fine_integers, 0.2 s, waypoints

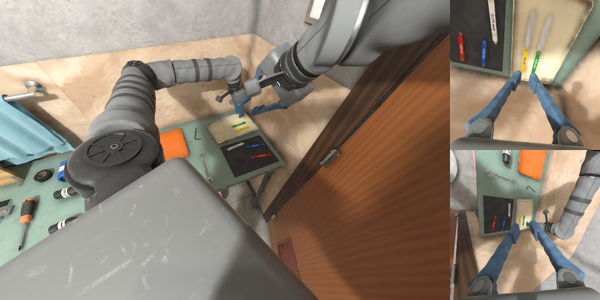R 368 264 391, 14 59 -80, -4 81 59, 24. L 575 477 129, 23 -7 -97, 29 96 0, 19. Camera 71 55 638, 42 45 -79, 73 -68 0
36754,26394,39143,73,28432,9294,2400,57485,47692,12889,4250,28644,-530,1863

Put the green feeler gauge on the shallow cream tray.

done
